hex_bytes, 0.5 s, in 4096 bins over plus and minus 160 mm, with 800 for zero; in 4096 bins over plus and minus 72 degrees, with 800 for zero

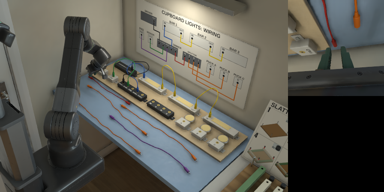R -291 1176 1720, -36 81 46, -79 0 -62, 21. Camera 1233, 1 61 79, 100 -1 0

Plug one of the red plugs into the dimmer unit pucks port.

79C7BA9E77A07EF782D77
